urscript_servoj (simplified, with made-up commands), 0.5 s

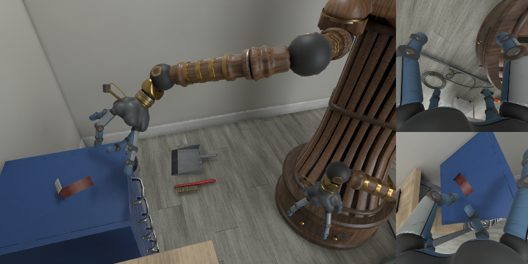R joints -2 109 110 85 -54 -50 97, 854 -734 897, 74 -33 -59, -54 24 -81, 26, tips 0 -23 179, 146 0 157, 0 23 179, -146 0 157. L joints 33 34 -104 111 34 -98 115, 402 -72 428, -1 -3 -100, -82 -57 2, 195, tips 0 110 179, 110 0 179, 0 -110 179, -110 0 179. Torso joints 71. Camera 1208 -170 1502, -62 -39 -68, -52 85 -1
right: servoj([-0.0383, 1.8976, 1.9285, 1.4878, -0.9397, -0.8655, 1.6923])
right: rq_move(221)
right: set_thumb([0.000, -0.023, 0.179])
right: set_index([0.146, 0.000, 0.157])
right: set_middle([0.000, 0.023, 0.179])
right: set_ring([-0.146, 0.000, 0.157])
left: servoj([0.5736, 0.5981, -1.8066, 1.9410, 0.5981, -1.7166, 2.0093])
left: rq_move(0)
left: set_thumb([0.000, 0.110, 0.179])
left: set_index([0.110, 0.000, 0.179])
left: set_middle([0.000, -0.110, 0.179])
left: set_ring([-0.110, 0.000, 0.179])
set_torso([0.071])

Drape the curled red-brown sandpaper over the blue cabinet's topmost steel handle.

right: servoj([0.1185, 1.7521, 1.9682, 1.0819, -0.9810, -0.7141, 1.8954])
right: set_thumb([0.000, -0.022, 0.179])
left: servoj([0.5749, 0.5978, -1.8084, 1.9407, 0.5973, -1.7157, 2.0092])
